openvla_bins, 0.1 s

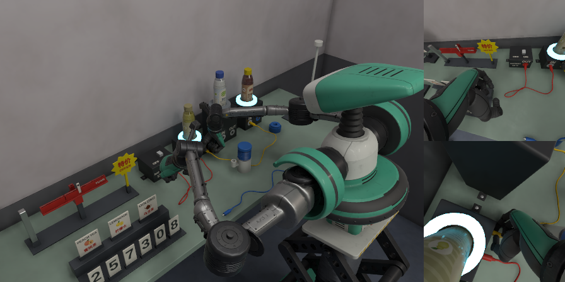R -32 49 1616, -56 77 31, 65 18 73, 0, tips 13 39 104, 18 58 108, 7 45 63, -10 43 56, -22 42 51. L -106 113 1245, 26 55 79, 94 5 -35, 14, tips 17 -26 106, 17 -68 108, 7 -44 74, -10 -40 66, -22 -40 59. Base. Camera 1012, -1 -81 -58

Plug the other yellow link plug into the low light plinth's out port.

129 129 127 128 128 128 0 128 128 128 128 128 128 128 128 128 128 128 128 128 128 128 128 128 128 128 128 128 39 128 128 128 128 128 128 128 128 128 128 128 128 128 128 128 128 128 128
